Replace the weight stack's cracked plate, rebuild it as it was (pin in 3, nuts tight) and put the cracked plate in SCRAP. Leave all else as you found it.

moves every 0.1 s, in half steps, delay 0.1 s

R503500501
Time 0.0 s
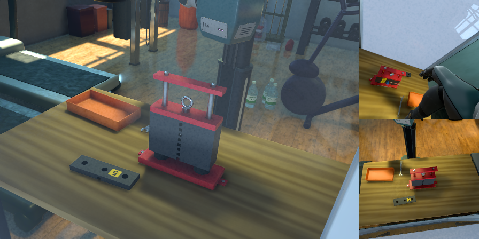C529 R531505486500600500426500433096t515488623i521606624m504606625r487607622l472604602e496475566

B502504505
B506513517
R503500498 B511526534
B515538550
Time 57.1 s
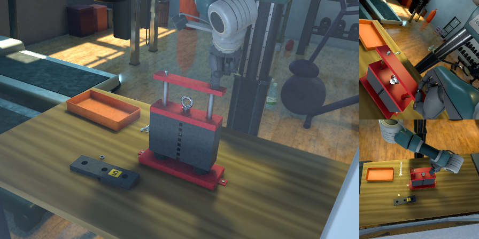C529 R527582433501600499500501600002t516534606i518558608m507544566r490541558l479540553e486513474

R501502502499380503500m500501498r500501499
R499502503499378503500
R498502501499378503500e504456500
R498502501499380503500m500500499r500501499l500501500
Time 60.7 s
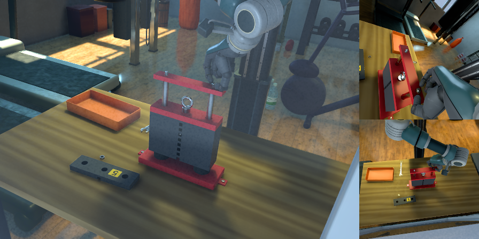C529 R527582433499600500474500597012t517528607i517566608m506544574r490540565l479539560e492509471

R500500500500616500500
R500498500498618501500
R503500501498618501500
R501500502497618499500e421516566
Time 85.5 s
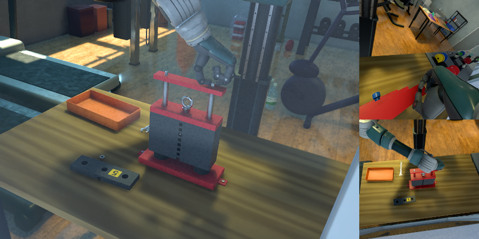C529 R526582432499600500596501529001t518535605i518559608m507544568r490540560l479540555e465510492

R502500503500386500500m500500497r500501497l500501498
R502500503500386500500
R502500503501386502500m500501497l500501498
R500500504499386503500
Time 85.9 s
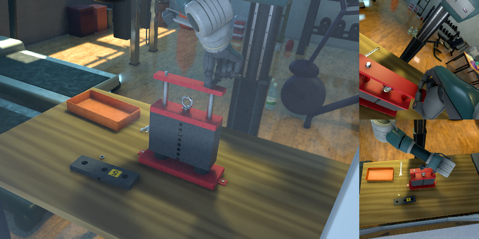C529 R526582433500600500533500594002t518534606i519558608m507544564r490541557l479541552e484512476

R500500504499386503500r499501499l500501499
R500500504501386502500e545474474
R500500504502386499500
R499500503500388500500r500501499
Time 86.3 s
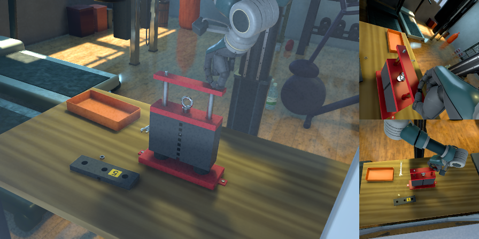C529 R526582433499600499461500592002t518534606i519558608m507545563r490542557l478542551e491508471

R499500503500388500500
R499500503501388502500
R499500503501386502500
R499500503500386500500
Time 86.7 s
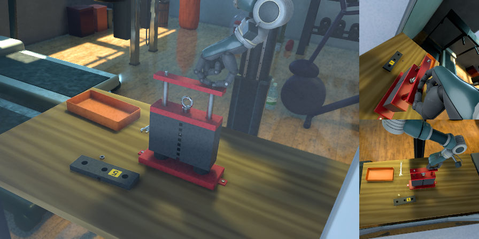C529 R526582433499600500406500533002t518534606i519558608m507545563r490543556l478542551e492501471

R499502503502388499500
R499502503500388500500e445480537
R501502502500388500500
R501502502500388500500
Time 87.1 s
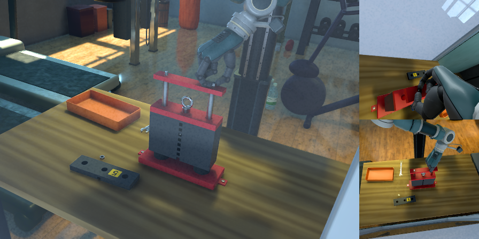C529 R526582433500600500413500452002t519534606i519558608m507545563r490543556l478542551e484494476

R501500502500386500500
R503500501500386500500
R504500502500388500500e434494572
R504500502502390499500
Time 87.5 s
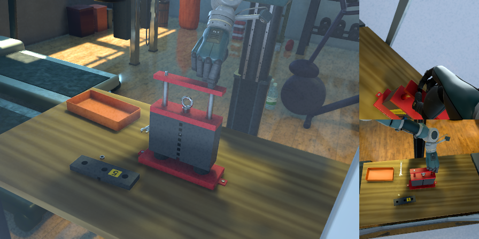C529 R525582433498600500477500403001t518535605i519558607m507545563r490543556l478542551e471488488

R504500502501402497500
R504498502499440498500
hold
R504500502
